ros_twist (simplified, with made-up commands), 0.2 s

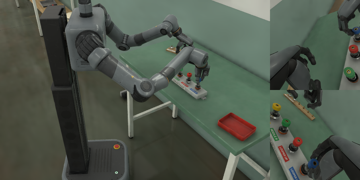R 645 -45 99, 0 0 -100, 56 83 0, 20, tips 16 26 123, 25 63 125, 6 61 124, -13 42 58. L 600 161 147, 0 -1 -100, -98 19 0, 24, tips 17 -18 108, 26 -74 109, 6 -44 75, -13 -40 67. Base. Camera 238 -1312 946, 3 81 -58, 100 -4 -1

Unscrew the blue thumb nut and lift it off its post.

right_twist: {linear: {x: 0.000, y: 0.000, z: 0.000}, angular: {x: 0.00, y: 0.00, z: 0.00}}
right_gripper: {position: 0.005}
right_thumb: {thumb_x: 0.000, thumb_y: 0.000, thumb_z: 0.000}
right_index: {index_x: 0.000, index_y: 0.000, index_z: 0.000}
right_middle: {middle_x: 0.000, middle_y: 0.000, middle_z: 0.000}
right_ring: {ring_x: 0.000, ring_y: 0.005, ring_z: -0.005}
left_twist: {linear: {x: 0.000, y: 0.000, z: 0.000}, angular: {x: 0.00, y: 0.00, z: 0.00}}
left_gripper: {position: 0.024}
left_thumb: {thumb_x: 0.000, thumb_y: 0.000, thumb_z: 0.000}
left_index: {index_x: 0.000, index_y: 0.000, index_z: 0.000}
left_middle: {middle_x: 0.000, middle_y: 0.000, middle_z: 0.000}
left_ring: {ring_x: 0.000, ring_y: 0.000, ring_z: 0.000}
cmd_vel: {linear: {x: 0.000, y: 0.000}, angular: {z: 0.00}}
